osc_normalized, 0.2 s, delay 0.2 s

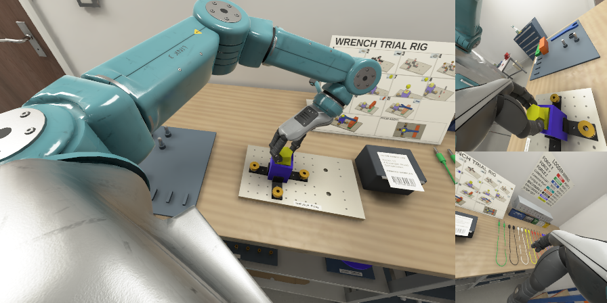R 537 -279 344, 0 1 -100, 100 0 0, 96, tips 15 -12 123, 21 106 124, 4 106 125. L 436 224 111, -5 0 -100, 98 -20 -5, 29, tips 16 -24 124, 24 -69 125, 7 -68 125. Base. Head 50 50. Camera 105 59 517, 42 49 -76, 76 -65 0

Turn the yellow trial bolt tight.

[0.000, 0.000, 0.000, 0.000, 0.000, 0.000, -1.00, 0.000, 0.000, 0.000, 0.000, 0.000, 0.000, 0.000, 0.000, 0.000, -0.004, 0.004, 0.000, -0.002, 0.005, -0.045, 0.42, 0.000, 0.088, 0.019, 0.001, -0.045, 0.007, 0.005, -0.044, 0.013, 0.000, 0.000, 0.000, 0.000, 0.000]
